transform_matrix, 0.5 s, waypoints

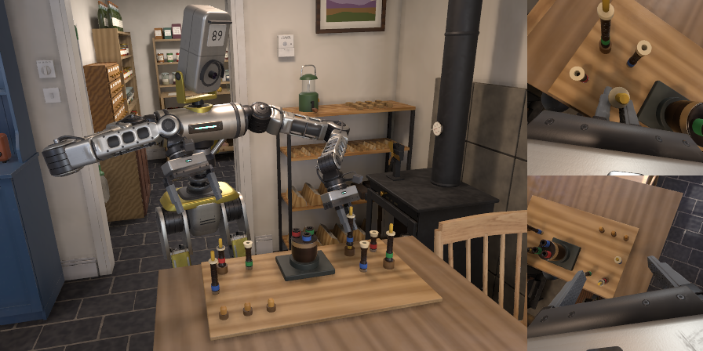R 451 -132 270, 46 16 -87, 33 -94 0, 110. L 484 323 104, 50 6 -87, 12 -99 0, 15. Base. Camera 1415 -381 658, -87 39 -31, 42 91 -4
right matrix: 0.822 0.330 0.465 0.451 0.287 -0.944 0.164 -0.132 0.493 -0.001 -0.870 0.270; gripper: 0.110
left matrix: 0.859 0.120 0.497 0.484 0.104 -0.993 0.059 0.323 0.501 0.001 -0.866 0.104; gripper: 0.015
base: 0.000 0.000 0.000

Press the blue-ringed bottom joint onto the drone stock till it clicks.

right matrix: 0.822 0.331 0.464 0.452 0.287 -0.944 0.164 -0.132 0.493 -0.001 -0.870 0.270
left matrix: 0.867 0.034 0.496 0.489 0.027 -0.999 0.021 0.287 0.497 -0.005 -0.868 0.174; gripper: 0.000
base: -0.001 0.000 0.000
